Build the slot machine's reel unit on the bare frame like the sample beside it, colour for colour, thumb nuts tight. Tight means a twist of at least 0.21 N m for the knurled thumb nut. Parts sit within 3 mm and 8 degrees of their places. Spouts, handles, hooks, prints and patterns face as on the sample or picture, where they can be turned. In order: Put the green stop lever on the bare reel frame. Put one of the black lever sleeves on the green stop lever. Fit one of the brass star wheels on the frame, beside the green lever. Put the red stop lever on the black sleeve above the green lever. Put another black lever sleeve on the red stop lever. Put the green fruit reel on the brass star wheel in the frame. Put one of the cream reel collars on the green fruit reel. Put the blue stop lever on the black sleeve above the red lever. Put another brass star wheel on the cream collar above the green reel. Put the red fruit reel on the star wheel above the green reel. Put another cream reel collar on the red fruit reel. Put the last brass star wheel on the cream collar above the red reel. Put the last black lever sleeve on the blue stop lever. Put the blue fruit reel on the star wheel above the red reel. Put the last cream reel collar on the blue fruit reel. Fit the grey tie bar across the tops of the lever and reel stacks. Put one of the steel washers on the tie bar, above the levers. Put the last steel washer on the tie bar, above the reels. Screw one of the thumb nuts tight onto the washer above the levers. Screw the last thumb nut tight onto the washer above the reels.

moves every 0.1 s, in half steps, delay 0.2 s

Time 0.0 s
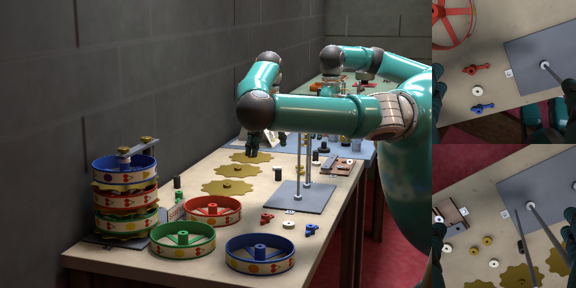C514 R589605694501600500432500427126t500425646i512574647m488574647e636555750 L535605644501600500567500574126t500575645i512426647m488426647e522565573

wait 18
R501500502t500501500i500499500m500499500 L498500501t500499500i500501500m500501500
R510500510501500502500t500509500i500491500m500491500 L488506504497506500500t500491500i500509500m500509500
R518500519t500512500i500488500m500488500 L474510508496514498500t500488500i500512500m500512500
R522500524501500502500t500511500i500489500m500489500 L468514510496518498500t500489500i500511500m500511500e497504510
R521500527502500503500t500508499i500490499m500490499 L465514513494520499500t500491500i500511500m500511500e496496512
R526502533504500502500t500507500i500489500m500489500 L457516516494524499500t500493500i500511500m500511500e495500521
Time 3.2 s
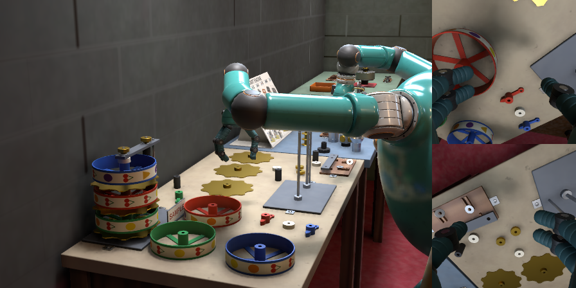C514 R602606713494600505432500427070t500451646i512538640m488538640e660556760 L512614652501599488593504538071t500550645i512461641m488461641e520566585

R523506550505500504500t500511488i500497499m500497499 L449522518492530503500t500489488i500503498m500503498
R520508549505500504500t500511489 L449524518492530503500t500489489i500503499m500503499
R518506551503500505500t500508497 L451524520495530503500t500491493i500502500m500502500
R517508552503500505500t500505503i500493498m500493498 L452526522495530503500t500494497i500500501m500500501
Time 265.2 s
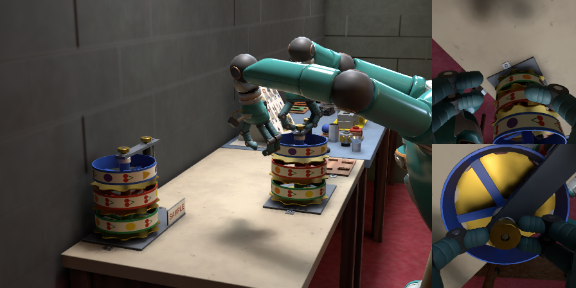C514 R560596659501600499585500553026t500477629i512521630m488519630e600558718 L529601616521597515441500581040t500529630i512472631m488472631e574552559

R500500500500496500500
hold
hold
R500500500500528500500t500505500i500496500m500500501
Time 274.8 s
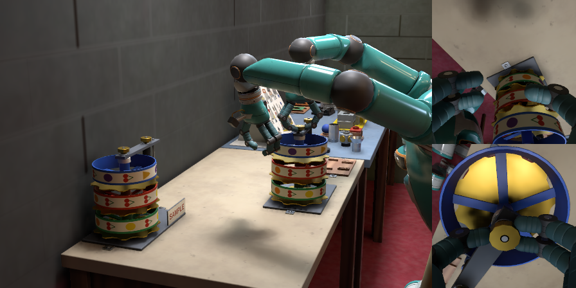C514 R560597659501600500400501497020t500480629i512518630m488517630e607542716 L529601616521597515441500581040t500529630i512472631m488472631e574552559

R498498501500610500500
R498498501500608500500e504492495
R498498501500608500500
R498500501500610500500e500500500
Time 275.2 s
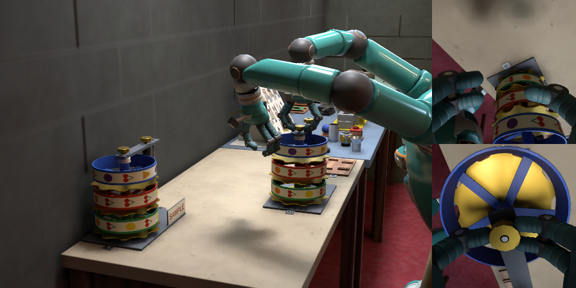C514 R560596659501600499429501570020t500480629i512518630m488517630e609538715 L529601616521597515441500581040t500529630i512472631m488472631e574552559

R498500501501610502500
R498498501500608500500
R498498501500600500500
R498498501500564500500
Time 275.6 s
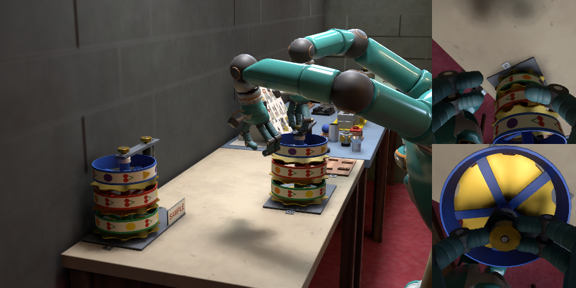C514 R560597659500600499501501600020t500480629i512518630m488517630e610537714 L529601616521597515441500581040t500529630i512472631m488472631e574552559

R500498500500524500500
hold
Rt500509496m500495498
Rt500507497i500495498m500496499
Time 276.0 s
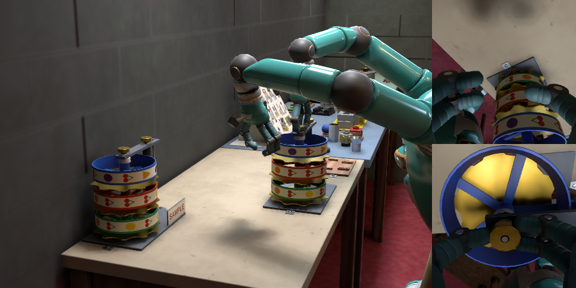C514 R560597659500600499538501592020t500480629i512518630m488517630e611536713 L529601616521597515441500581040t500529630i512472631m488472631e574552559

R500498500500496500500t500502499i500498499m500498499
R500498500500486500500t500499500i500501500m500501500
R500500500500452500500t500497500i500502500m500502500e497504502
R500500500500416500500
R500500500500398500500
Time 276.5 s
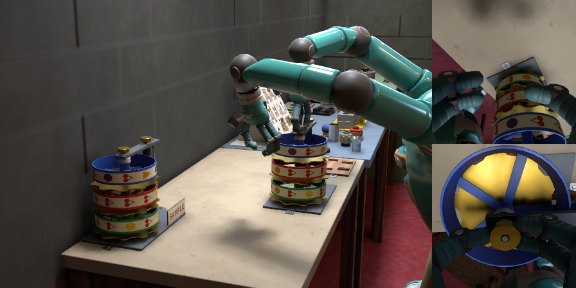C514 R560596659500600499534501594022t500479630i512519631m488518631e610536713 L529601616521597515441500581040t500529630i512472631m488472631e574552559

R498502501500396500500m500501499
R500502500500396500500e490518507
R501500502502396499500
R503498500500394500500
